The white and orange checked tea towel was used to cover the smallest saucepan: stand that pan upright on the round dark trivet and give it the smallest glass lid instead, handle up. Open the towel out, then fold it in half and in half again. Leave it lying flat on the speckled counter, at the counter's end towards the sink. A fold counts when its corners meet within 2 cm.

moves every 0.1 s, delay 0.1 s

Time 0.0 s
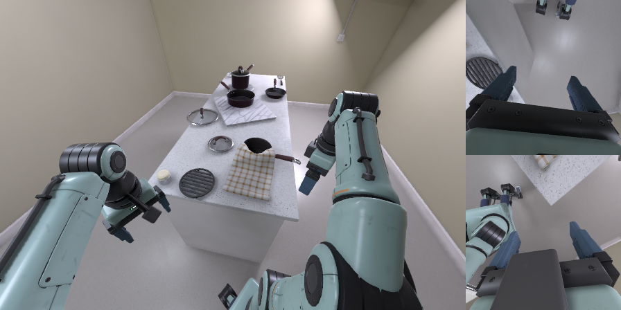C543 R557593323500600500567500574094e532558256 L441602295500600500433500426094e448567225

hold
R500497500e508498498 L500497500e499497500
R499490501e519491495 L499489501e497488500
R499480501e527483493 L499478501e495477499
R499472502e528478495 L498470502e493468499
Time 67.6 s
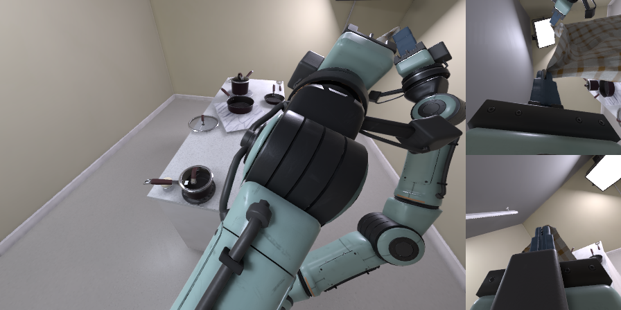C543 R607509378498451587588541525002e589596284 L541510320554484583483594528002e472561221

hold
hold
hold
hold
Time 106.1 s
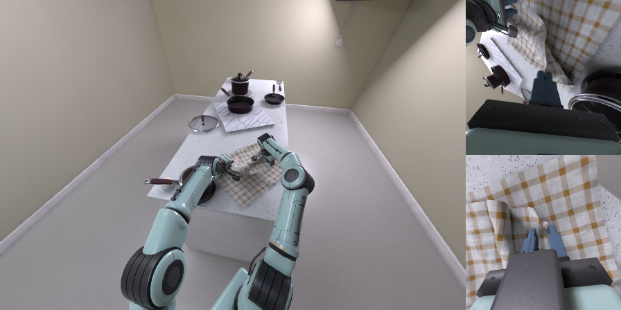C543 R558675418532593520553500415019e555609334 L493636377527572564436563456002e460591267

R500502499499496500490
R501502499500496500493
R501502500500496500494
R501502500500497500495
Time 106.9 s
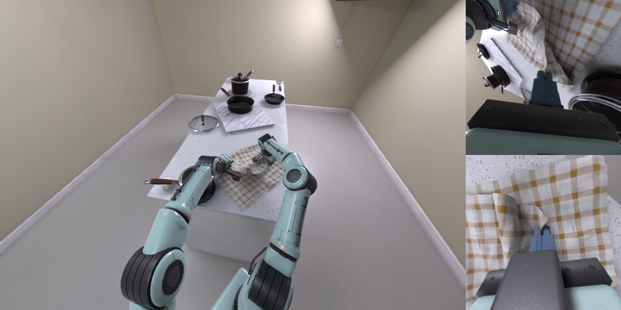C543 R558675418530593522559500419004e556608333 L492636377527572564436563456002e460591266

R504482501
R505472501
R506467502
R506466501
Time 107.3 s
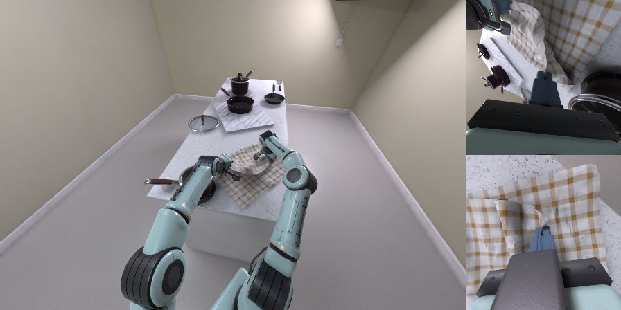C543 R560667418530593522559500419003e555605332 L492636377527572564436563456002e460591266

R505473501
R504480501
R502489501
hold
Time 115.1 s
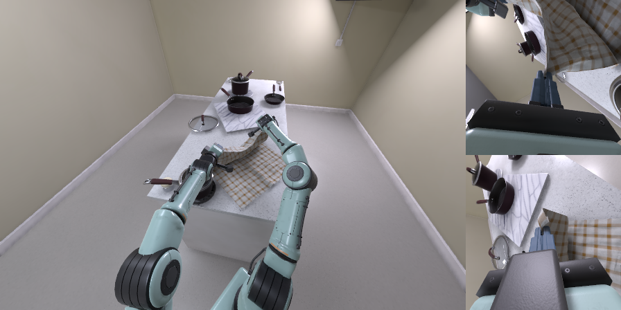C543 R547628447517562576569548446003e553598329 L483621391520541589443578476002e457590266

R527528472483503499500 L524532475479506502500
R530532469483503499500 L527535473480506501500
R532533467484503499500 L528537471482505501500
R532534466484503499500 L528537471483504502500
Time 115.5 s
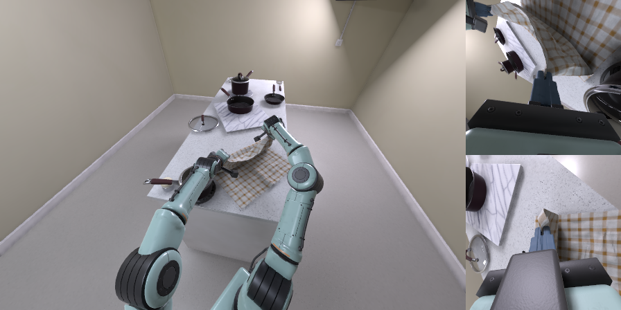C543 R557639437520576562568535435003e557598327 L491632382525561575439570463002e458590266

R532534466484503499500 L528538471484504502500
R532534467484503499500 L528537472484504502500
R532535467484502499500 L528537472484504502500
R532534467484502499500 L527537472484504502500
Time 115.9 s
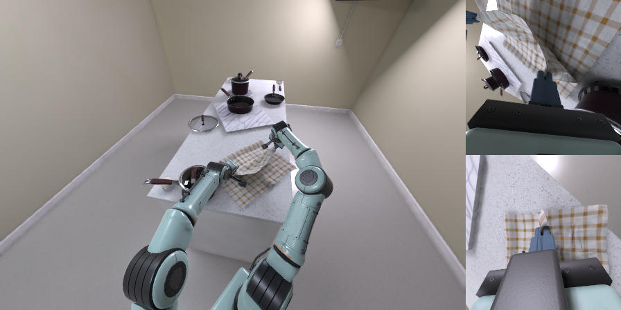C543 R568650426523585547566522428003e563599324 L501645373526575561435560453002e462590266

R531534467485502499500 L526535472484504502500
R529531469486503499500 L524533474485503502500
R523525476489502499500 L520526480488503501500
R516517484492502499500e503503500 L514518486492502501500
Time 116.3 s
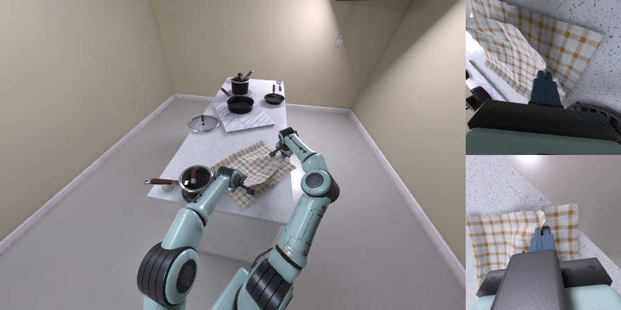C543 R578661415525592532564509424003e567601322 L509657364526585546432550446002e467593268

R508509491 L507510492
R503503496
R500500499499500500500
hold
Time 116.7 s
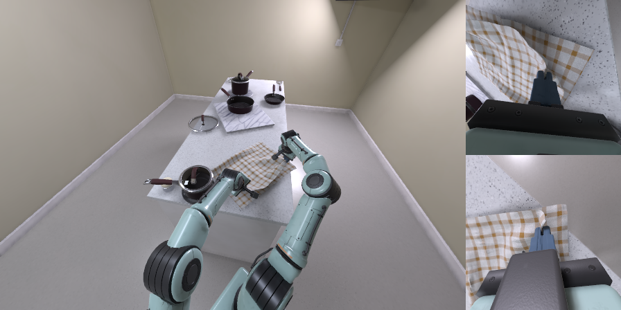C543 R580663413525593528563506423003e567601322 L511659361527587542431548445002e468593269

hold
hold
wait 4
R503504498499500499500 L501504498
R506509495498500498500 L503508495
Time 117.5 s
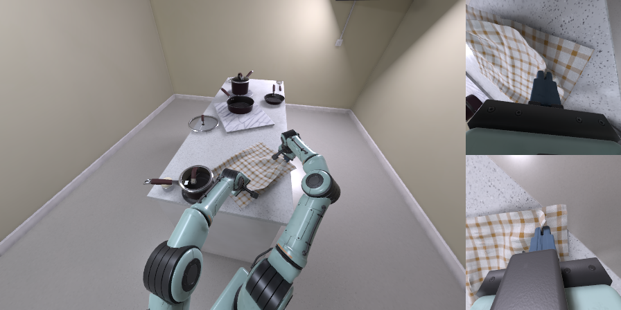C543 R580663413525593528563506423003e567602322 L511659362527586543431548445002e468593269

R508515492497501497500 L504511492
R509517491497501497500 L505512491
R506517491497501498500 L504511492
R504515491 L503509493
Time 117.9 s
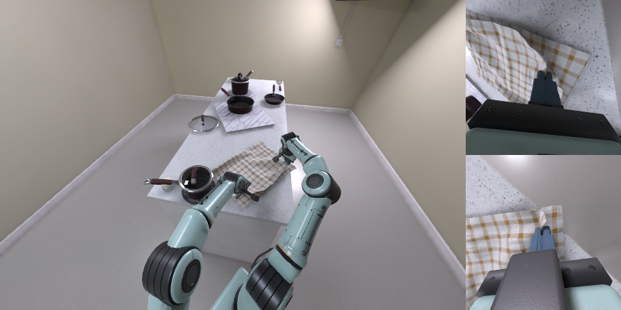C543 R582668411528593524563501422003e568603322 L512663359526586543431548445002e468592268

R501514491 L502507494
R501511492 L502506495
R500507495 L501504496
R500503498500500500506
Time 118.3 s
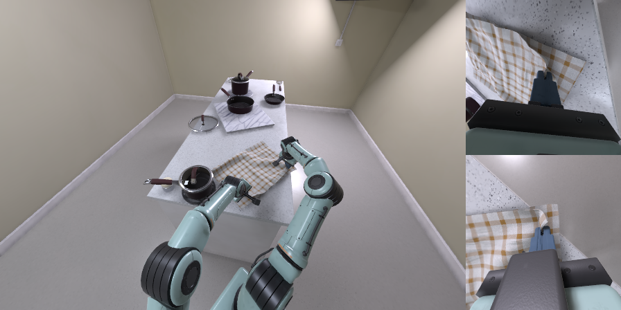C543 R583672408529593523563500422003e570602321 L513665357527586543431548445002e468591267

L500501499
hold
hold
R500500500500500500506
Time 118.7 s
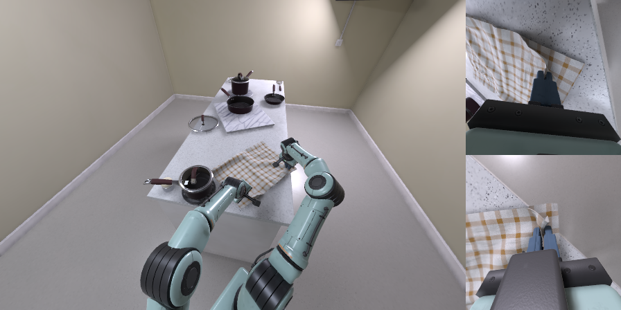C543 R583673407529593523563500422009e570602321 L513666357527586543431548445002e468591267

L500500499
R500499500500500500515
R500498500 L500501498
R500496500500499500507 L499502498499500501500
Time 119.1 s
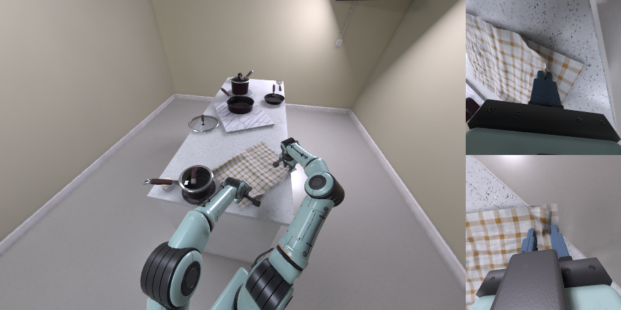C543 R583673407529593523563500422030e570602321 L513666357527587543431548445002e468591267

R498488500500497500500 L498503494497501501500
R496478501500494500510 L496504490494502502500
R494468502500491500500 L494506485492503503500
R493463502500489500503 L492507483491503504500
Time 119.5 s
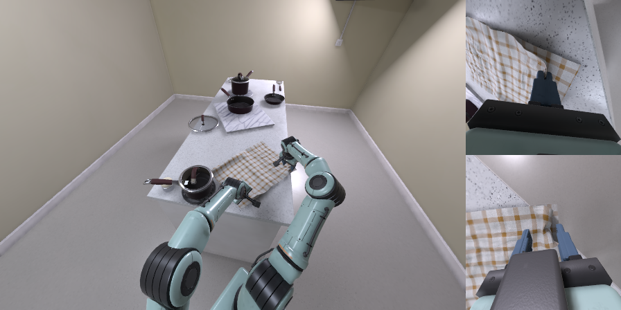C543 R582668407528593524566500425047e569600319 L512667354526589539430545444002e467591267

R493468502500490500500 L494506484492502504500
R495476501500493500500 L496505488494502503500e497501500
R498487501 L498502493e497501500
Le497502501
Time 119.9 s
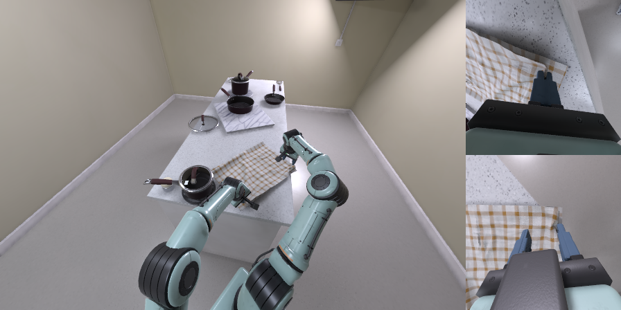C543 R580658408525593527573500432050e568597318 L510669350523592531427537443002e467591267

hold
R499500500
hold
L500501500
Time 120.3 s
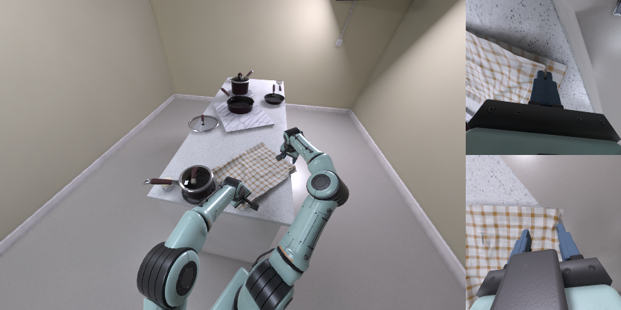C543 R580657408525593527574500433050e568596318 L510669349523593530426536443002e466591267

L501504499
L502507498
L502509497
L502510497500500500506
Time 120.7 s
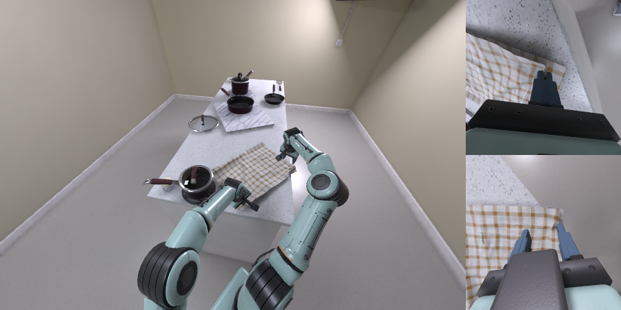C543 R580657408525593527574500433050e568596318 L511670349523593530426536443002e466592267

hold
L501503499500500500513
L500499500
L499497500500500500512
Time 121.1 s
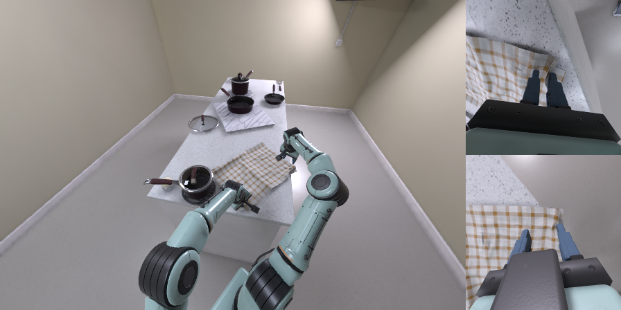C543 R580657408525593527574500433050e568596318 L511672348523593530426536443017e467592267

L499494499
L498489498500500500508
L495478496
L491467494501501501500
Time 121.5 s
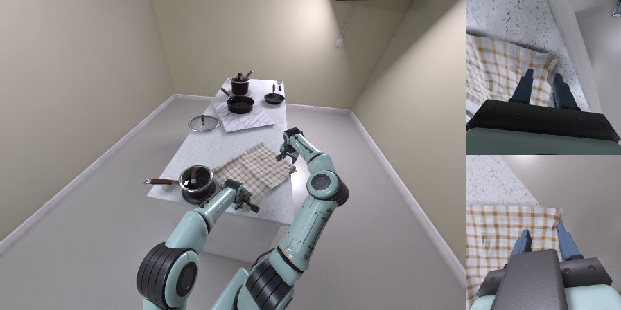C543 R580657408525593527574500433050e568596318 L510669347523593530426536443037e466590266

L486463490504505503500
L482466486507510504500
L479474484509515506500
L477480483511517507503
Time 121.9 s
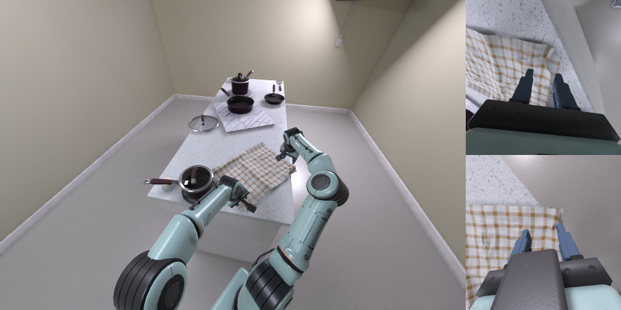C543 R580657408525593527574500433050e568596318 L506658344522592533421537450037e463584261

L477483483512519508500
L476484482512519508500
L477484482512519507500
L478485483511517507500
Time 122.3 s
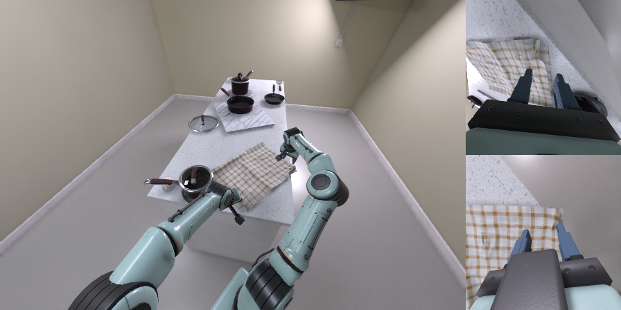C543 R580657408525593527574500433050e568596318 L497651338522588542409534477040e453575249

L482488487510514506500
L487492490507510504500
L493496495504506502500
hold
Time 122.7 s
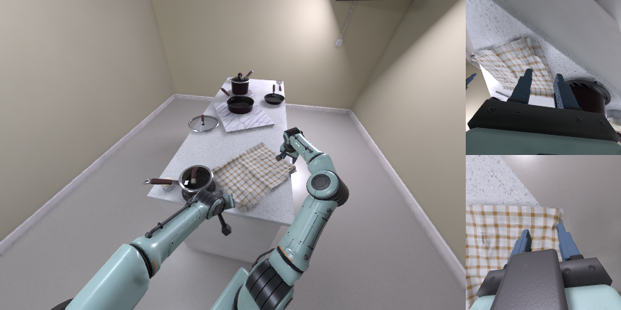C543 R580657408525593527574500433050e568596318 L491648334524585547405531493040e447571243

hold
hold
R494499497 L501502501500500502497
R485498494499501501494 L503504502500500503500
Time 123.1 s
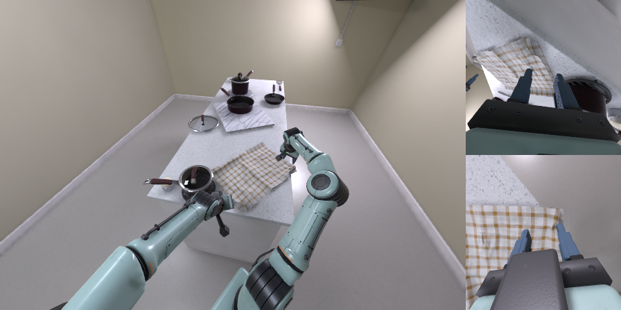C543 R580657408525593527574500433050e568596317 L491648334524585547405530494038e447571243

R470497488497503503500 L506508504501500506494
R457496482495505505496 L510511506502500509487
R446495477494506507500 L511514508503500511500
R442494475493507507495 L513515509503500512493
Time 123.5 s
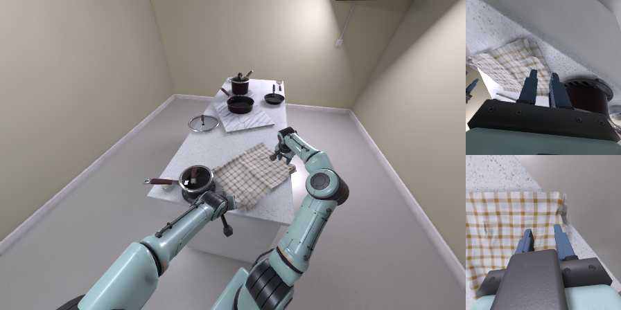C543 R567656403522595522571500429040e565592316 L494651335516586549402521495024e454572245

R440495474493507507500 L512515509503500513500
R440495474493507507496 L513515509502500513493
R440497474493507507500 L512515509502500512500
R440500473493507507500 L512515509502500510500
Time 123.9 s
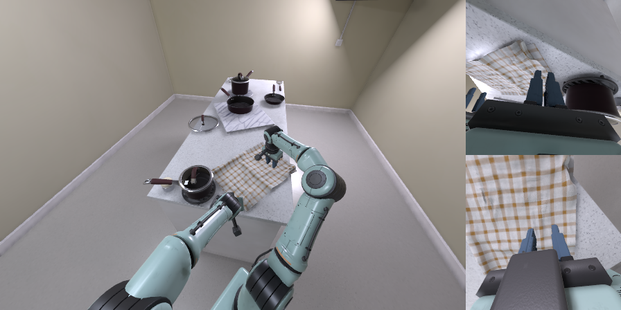C543 R546654394515598513565500424031e560587316 L498657339504586551400507495010e465573249

R442506472494507507500 L511516509502500507500
R443512470495508507500 L510516508502500505497
R445517469496508506500 L509516508
R446520469496508506500 L509514508
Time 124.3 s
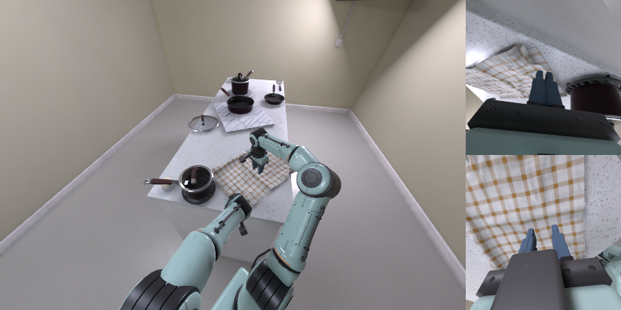C543 R527657385508599506557500418031e555584316 L502662341498585553400500495005e473576252

R447522469496507505500 L507515509
R448523469497507505500 L507515509500500500495
R451524471497507505500 L507516508
R458525474497506505500 L506518506
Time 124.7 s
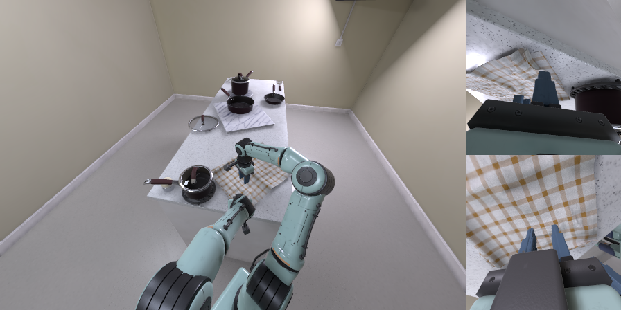C543 R509665374503600502550500414031e552584318 L504667344497585553400500495000e477580255

R471526482 L505519504
R484526490499502502500 L502520503
R494524496 L501518501
R498519499 L500515500
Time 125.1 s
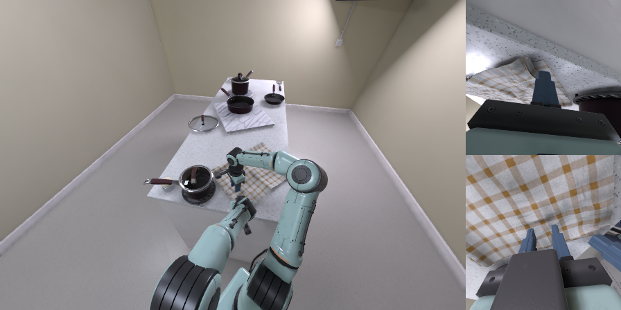C543 R501673370500600500547500412031e551586321 L506673346497585553400500495000e479582258

R499512500
hold
hold
R501501500500500500497
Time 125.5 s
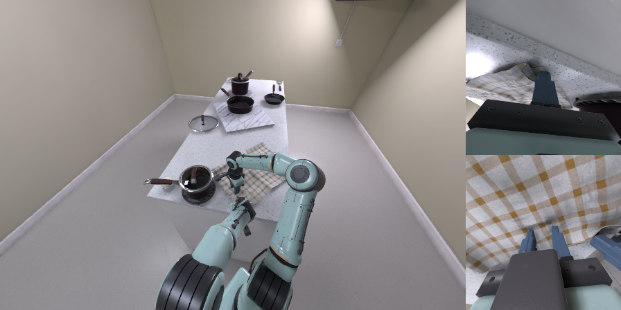C543 R501677370500600500547500412031e551588323 L506675346497584554400500495000e480583259

R501501500500500500509
hold
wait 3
R498501501499500501500
R496501502498500503500
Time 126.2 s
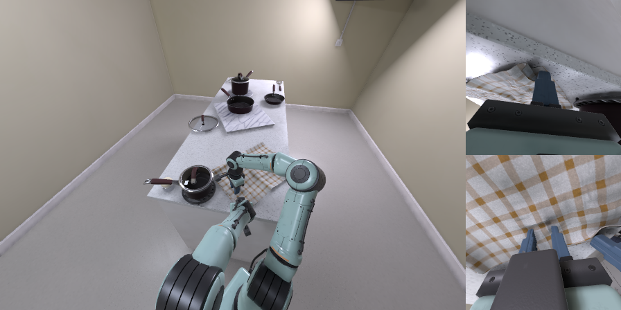C543 R501676370500600500547500412030e551588323 L506675346497584554400500495000e480583259

R493501503497500505500
R491500503497500506500
R490500503497500506500
R490500502497500506500
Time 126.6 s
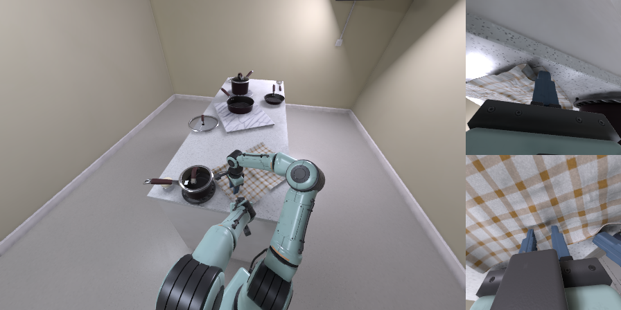C543 R499676370496600498547500412030e552590324 L506675346497584554400500495000e480583259

R490500502497500506500
R492500502497500505500
R495501502
R497501501499500502500
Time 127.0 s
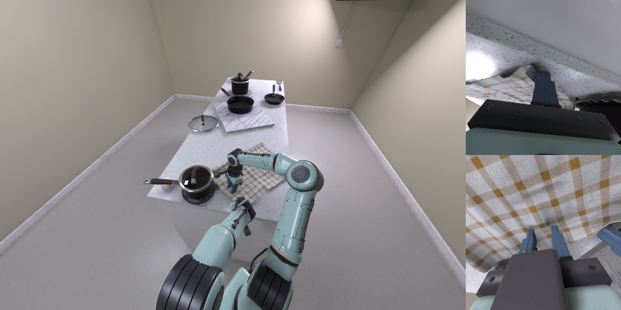C543 R496676371489599494547500412030e553593325 L506675346497584554400500495000e480583259

hold
hold
hold
hold
L496497495
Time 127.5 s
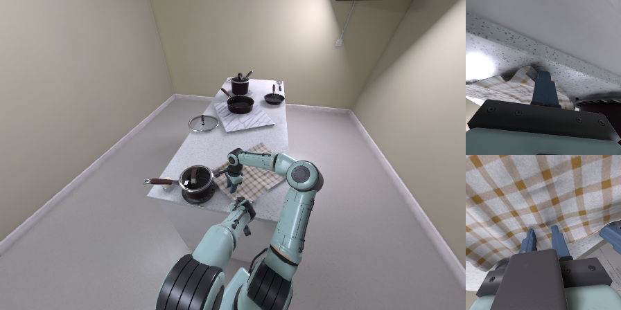C543 R495676371488599494547500412030e553593326 L506675346497584554400500495000e480583259

R500500501500500500503 L492491490
R500497501500500500503 L485484484500498498500
R500493500500500500504 L480479479501495496500
R501484499 L474478475503491492500e480473472
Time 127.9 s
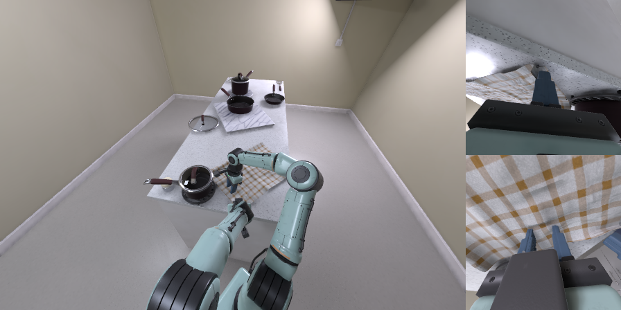C543 R495675371488599494547500411033e553593325 L501671341498584554400502493000e477578254

R502477499500500500508 L470479472504488488500e481472467
R504475498 L469481472505486485500
R505477498500502500503 L472484475505485484510
R508484495500505499500 L479489480505486483509
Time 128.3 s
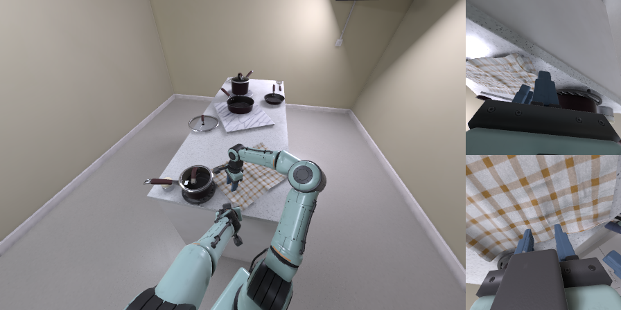C543 R496668370488599494546500411044e553589322 L492664332502581558404518479009e472569243

R510491493500508498503 L486493486504487483505
R511497491500510497500 L490497489504488482500
R512500491500510497503 L492498491504488482507
R512500491501510498500 L492499491505488482500
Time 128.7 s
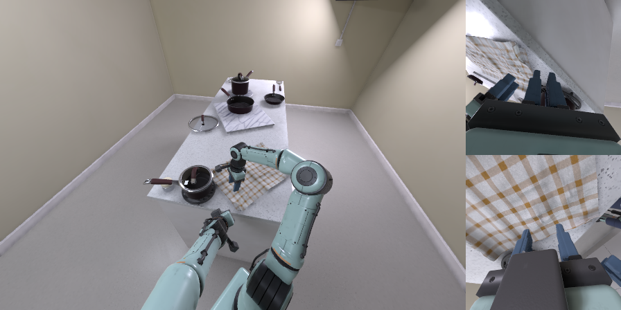C543 R500665368490599495537499407050e553584317 L487662328510577563414538466020e472566236

R512500491501511498503 L492498492505489482507
R512500491501511497500 L492499491505489481500
R512500490500511497503 L492498492505488481506
R512500490500511497500 L492499491505488481500
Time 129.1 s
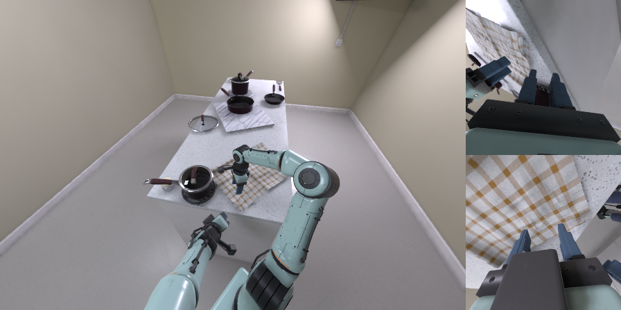C543 R504665365492600497525499403056e552579312 L484662325517570569430558459033e473565234

R513500490500511497503 L492498492505488482506e500498497
R513500490501511497500 L492498491505489482500e497499498
R512500491501510497503 L492498492505489482507e496499499
R512500491501511498500 L492499491505489481500e493500501
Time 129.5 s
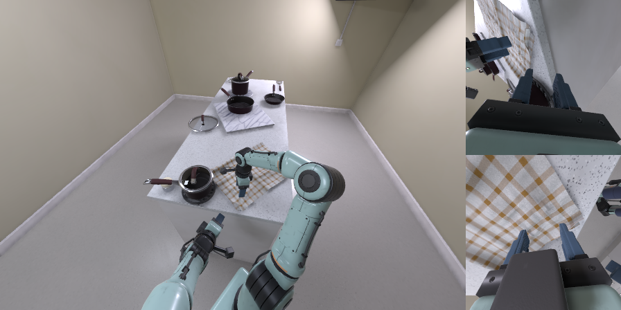C543 R508665361496600499512499401062e549574307 L482661322522562576450574454046e472565233

R512500491500511498503e484485484 L492499491505488481506
R513499491500511498500e483485483 L492499491505488481500
R512500491500510497500 L492498492505489482503
R510500492500509497500 L493499493504490485500
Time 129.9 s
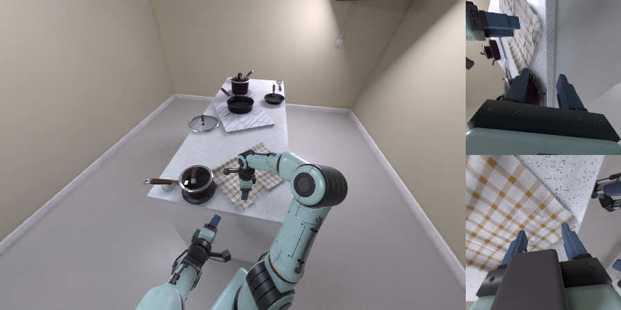C543 R512665358498600500499500400065e544569301 L479661319523552582475585454055e469565234

R508501493500507498500 L495499495503492488500
L497499497
hold
L500500499500500499500
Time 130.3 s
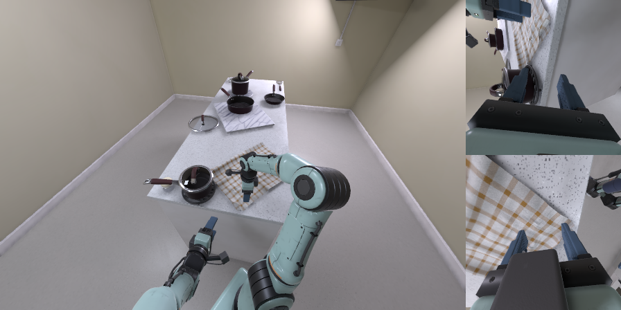C543 R514666356500600500493500400065e544568299 L477660317523547585487588454055e468565235

hold
hold
L500500500
hold
R500503500500501500500
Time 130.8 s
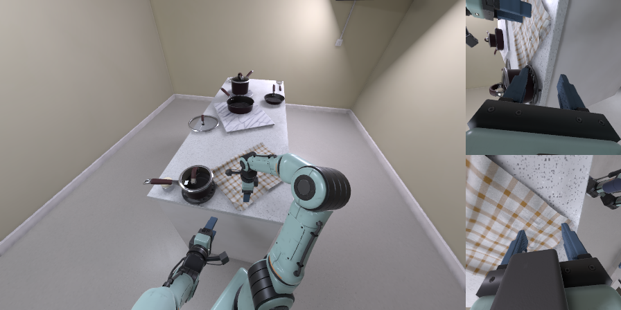C543 R514666356500600500493500400065e544568300 L477660317523547585488588454055e467565235

R499508499
R499513500500502500503e491500505
R498518500500503500500
R497521500500504500500
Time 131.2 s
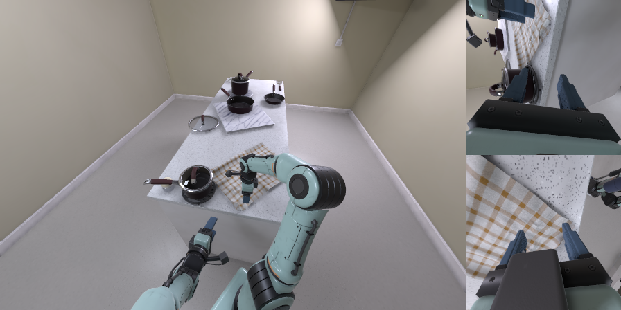C543 R514669356500600500491500400068e542568301 L477660317523547585488588454055e468565235

R494521497
R490517493500502500500
R484511486
R480506481
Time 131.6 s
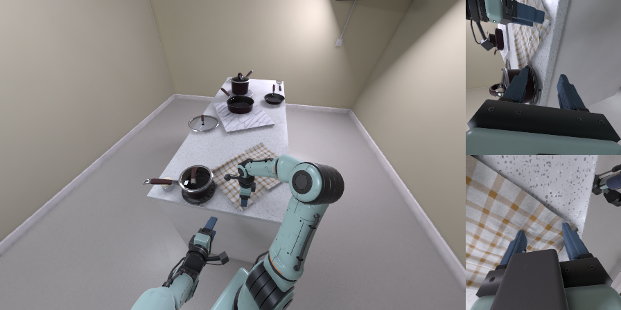C543 R511675354500600499488499401068e545572305 L477660317523547585488588454055e467565235

R482504483 L500500500
R487505489
R494505495
hold
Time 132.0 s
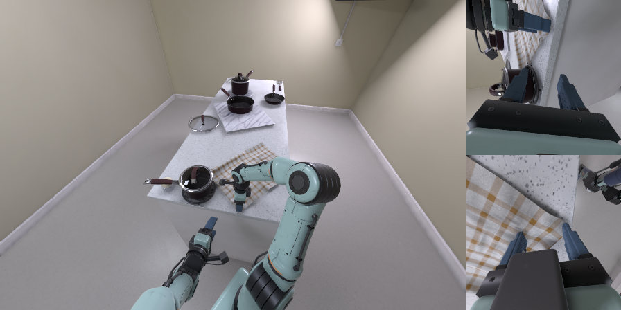C543 R506677350500600500488500401068e543571305 L477660317523547585488588454055e467565235

R499502499500500500500
hold
hold
hold
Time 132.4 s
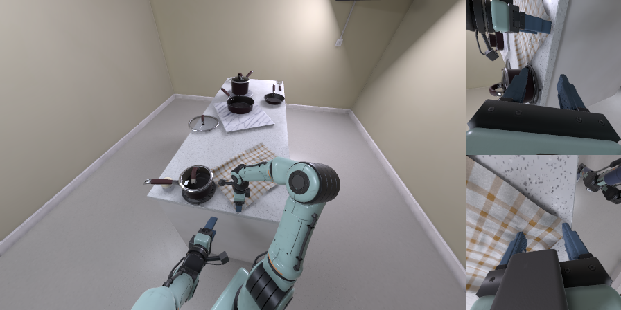C543 R506677350500600500488500401068e543571305 L477660317523547585488588454055e467565235

hold
R500502499500499500490
R500502499500498500490
R501502499500497500490
R501502500500496500490
R501502500500496500490
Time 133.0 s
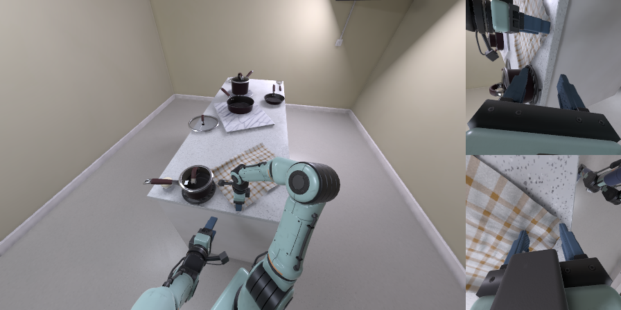C543 R505677350500600500489500401048e543571305 L477660317523547585488588454055e467565235

R501502500500496500490
R501502500500496500490
R501502500500496500490
R501502500500497500490
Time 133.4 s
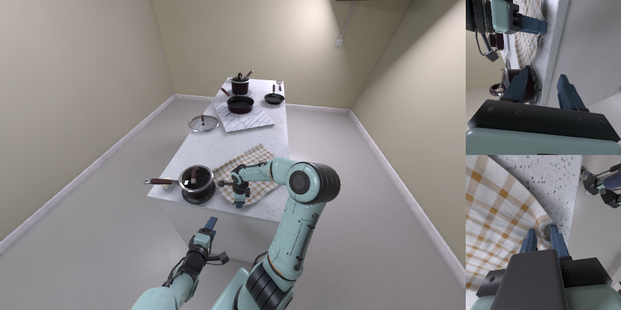C543 R505677350500600500494500400029e543571305 L477660317523547585488588454055e467565235

R501502500500497500490
R501502500500498500491
R501501500500498500491
R502498500500499500494
